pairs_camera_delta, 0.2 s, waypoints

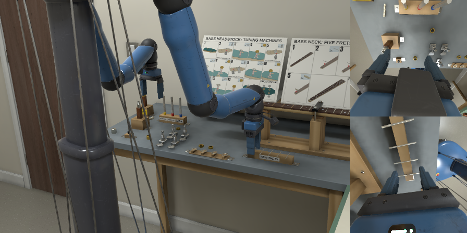R 312 126 1700, 5 94 32, -50 31 -81, 55. L -107 -106 2014, 5 94 33, 77 17 -62, 94. Base. Camera 734, -6 -94 -33

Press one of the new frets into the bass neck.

R: position x=-1 y=-57 z=-3 grip=-11 | L: position x=+0 y=+0 z=-1 | base forward=+0 left=+0 turn_left=+0.0
